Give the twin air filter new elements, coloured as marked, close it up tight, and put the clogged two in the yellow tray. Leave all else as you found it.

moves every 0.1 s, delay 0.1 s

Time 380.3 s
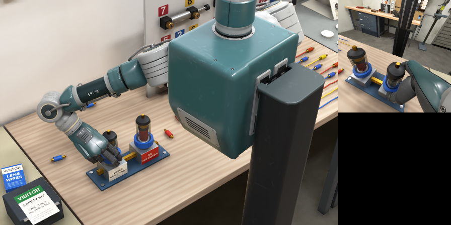C539 R452761526537589526558500419051t514514624i524580626m506580625r490542556l478542551e490687532

R501500505500556501500t503531493i498483497m499484496e536505545
R502500505500557501500t503529494i498485498m499486497
R502500504500557500500t503527495i498486498m499487497
R503500503500555500500t503525495i498487498m500488497
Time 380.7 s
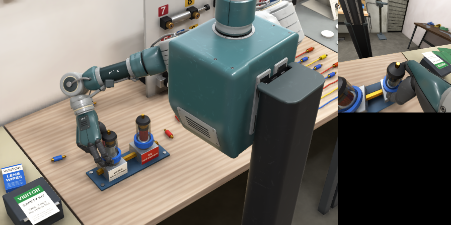C539 R452760527545589493484501401051t514514624i524580625m506580625r490543556l478542551e503689548

R503500502500546500500t503524496
R503500500499535500500t503523496i499488499m500489498
R502500499499520500500t504523496i499487498
Rt504525495m500488497
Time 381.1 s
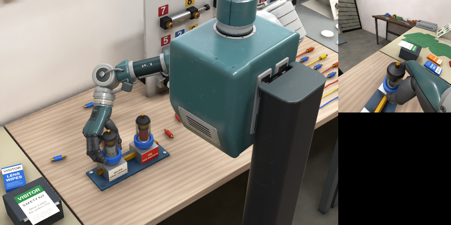C539 R452760528534589469433500426052t514514624i524580626m506580625r490543556l478542551e526694559

Rt504526495i499486498m500487497
Rt504527495m500486497
Rt503521497i499489499m500490498
Rt501507500i499496500m500497500
Rt500499500i500501500m500501500
Rt500499500i500501500m500501500
R501500498500498500500t500499500i500502500m500502500
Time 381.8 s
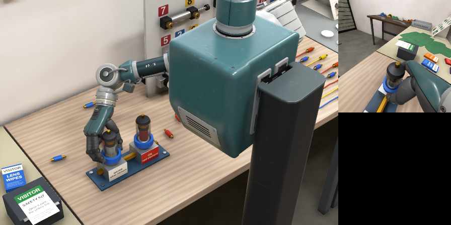C539 R452760527533589468430500428055t514511624i524581626m506581625r490543556l478542551e529694560

R500500497500489500500t501498500i500503500m500503500
R499500497501477500500t501494500i500506500m500506500r500499501l500499501
R497500496501462500500t501492500i500508500m500510500r500499502l500500503
R497500495500451500500t500494500i500505500m500506500r500498506l500499504
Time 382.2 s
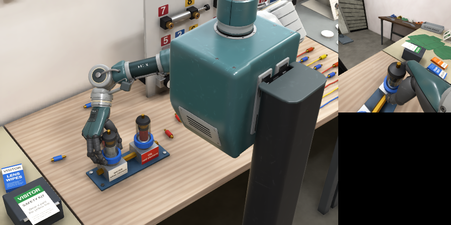C539 R453761527538589476448500415063t515508624i524586626m506586625r490543556l478541552e523694558

R498499494500445500500t500497500r500499504
R500498494501444500500m500499500r500497504l501498504
R502498495501444500500r500498503
R503498495501444499500r500499503l501499503
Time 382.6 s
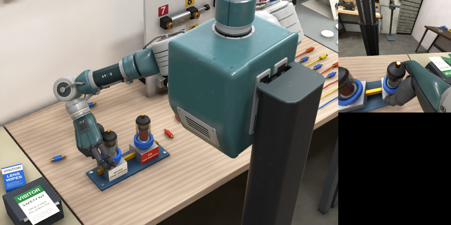C539 R452761526544589509521500402071t515503624i524589626m506590625r490540562l478540556e499687544

R503498496500444499500r500500502
R504499496500443500500r500500502l500500502
R506500497500443500500r500500502e499501497
R507500497500444500500e507508505
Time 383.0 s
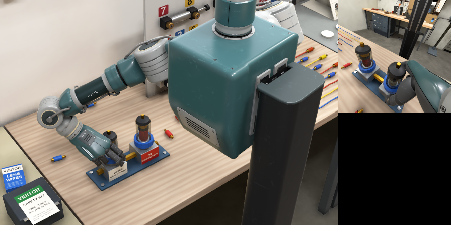C539 R453760526524589538585500447071t515503624i524589626m506590625r490539565l479539559e489684533

R507500498500445500500r500501501e516516509
R506500499500445500500e521517514
R505500500500445500500e525516518
R504499501501445500500e517499525
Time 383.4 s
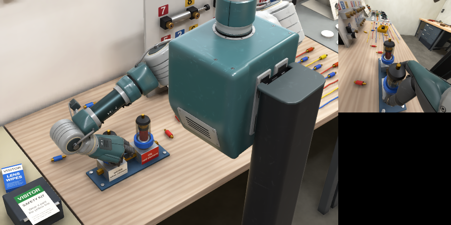C539 R454761526490589544597500522071t515503624i524589626m506590625r490540566l478539560e495689537

R504499501501445500500e505476531
R504500503500447500500e500464533
R505501502500456499500
R504500501500468499500e508483521
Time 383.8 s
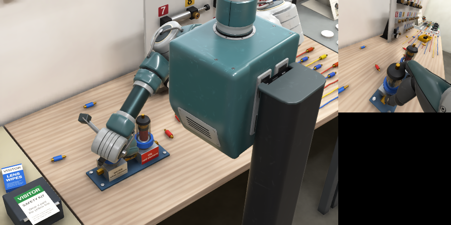C539 R454761527462589525555500584071t515503624i524589626m506590625r490540566l478539560e499682549

R501499499500482500500e507494512
R500499499
hold
hold
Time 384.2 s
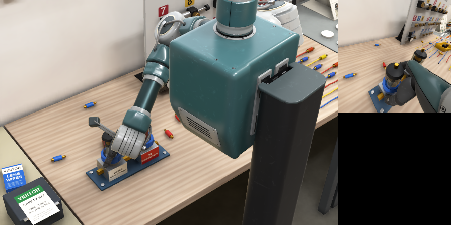C539 R454760526457589516534500594071t515503624i524589626m506590625r490540566l478539560e501678554

R500500499t500505500i500496500m500494500
Rt500511500i500490500m500489500
Rt500512500i500489500m500488500
R500500499500502500500t500510500i500491500m500495500
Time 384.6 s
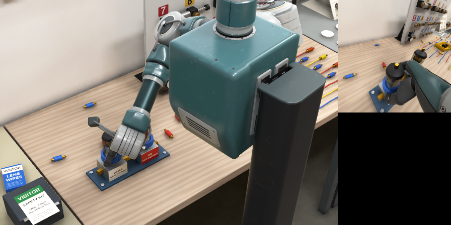C539 R454760527457589516535500594058t515510625i524583626m506582625r490540566l478539560e501678554

R499500498500511500500t500498500
R498500497500523500500t501515498i499493499m500493498r500500499l500500499
R497500496500538500500t504533493i498485497m500484495r500500497l501500497
R496499495500549500500t506547486i498479495m499478493
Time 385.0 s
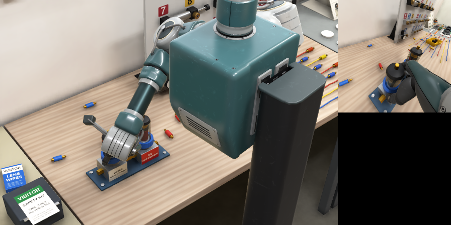C539 R454761526462589524554501584053t514511624i524579626m506579625r491540566l478539559e500681552

R495499496501554500500t506544487r500500497e494528465
R495499497501555500500t506542488i498478496m499478494r500500497l501500497e489516468
R495499498501556500500t505537490i498480496m500480495e484504472
R494499500501556500500t504532493i498483497m500483496r499500497e484498476
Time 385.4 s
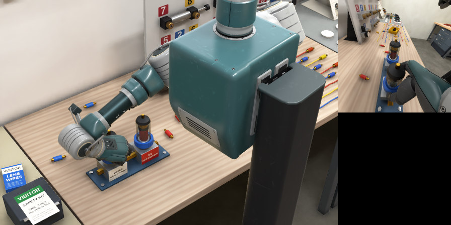C539 R454761526490589544597500523050t514513624i524579625m505579625r491540562l479539556e497691539

R495500501501555501500t504525496i498486498m501486497r499500497l500500498e487496482
R495500502501555501500t503519497i499489498m501488497l500500498e488491489
R496500503500555501500t503516498i499490499m500490498r500501497e490488498
R496500505500555501500t502515498i499492499m500491498l500501498e497490508
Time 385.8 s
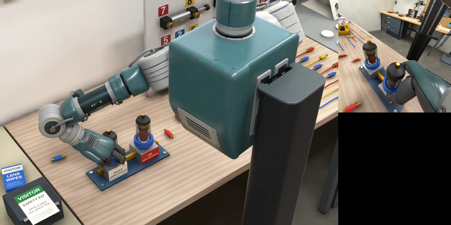C539 R453761525525589539585500447052t515512624i524579625m507579625r490540559l479539553e491689531

R497499506501555501500t502518498i499491499m500490498e507494521
R498500506501556501500t502524496i499487498m500487497r500501499e520499534
R499500506501556501500t502529495i498485498m499485497r500502499l500501499e535506544
R501500505501556501500t503530494m499484496
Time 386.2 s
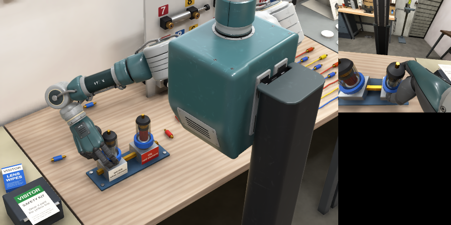C539 R452761526545589510522500403052t515512624i524579625m507579625r490541557l479540551e494687538

R502500505501556501500
R503500504500554501500t503529494m500485496l500501500
R503500503500545501500t503528495r499501500
R503499501501533500500
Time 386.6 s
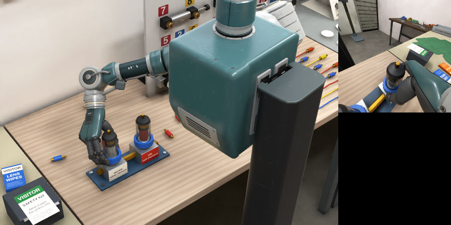C539 R452761527539589476449500414051t514512624i523579626m506579625r490542556l478542551e517693556

R502499500501518500500t503526496i499486498m500486497
Rt503525496i499487498
R501500499501501501500t504524496i499488498m500487497
Rt504523496m500488497
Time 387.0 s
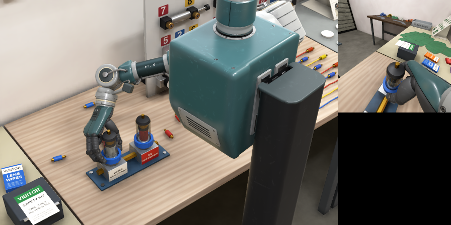C539 R452761527533589468430500428051t514512624i524579626m506579625r490543556l478542551e529695560

Ri499489498
Rt503517498i499491499m500491498
Rt501506500i500497500m500497500
Rt500499500i500501500m500501500
Rt500499500i500501500m500501500
R501500498500498500500t500498500i500502500m500502500
R500500498500489500500t500498500i500502500m500502500
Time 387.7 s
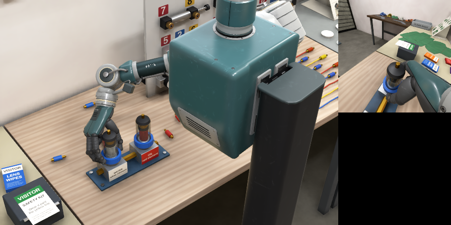C539 R452761527533589468430500428055t514510624i524581626m506581625r490543556l478542551e529695560

R499500497500477500500t501495500i500506500m500505500r500499501l500499501
R498500496501462500500t501493500i500509500m500509500r500500503l500500503
R498500494501451500500t501495500i500507500r500498506l500499504
R498498494500445500500m500504500r500499504l501497504
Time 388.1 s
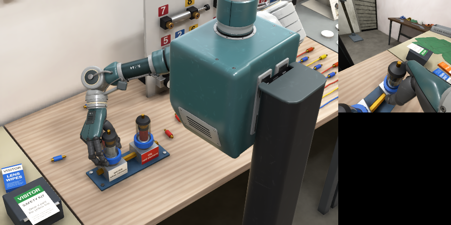C539 R453761527542589483463500407068t514505624i524588626m506588625r490542558l478541553e518693556

R500498494500444499500r501497504l501498505
R501498495501444500500r500498503l501500503
R502499495501443500500r500499503l500501503
R503499496500443500500l500500502
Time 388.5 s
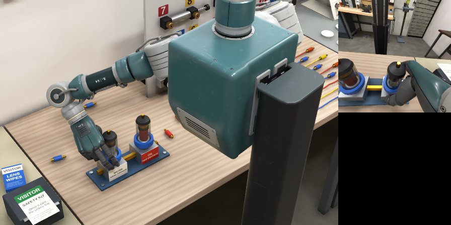C539 R452761526541589518539500408071t515503624i524590626m506590625r490539563l478540558e494686540

R504499496500444499500r500500502
R506499497500444500500r500501502e498500497
R506500497500444500500e507507504
R507500498500444500500l501500500e516515510
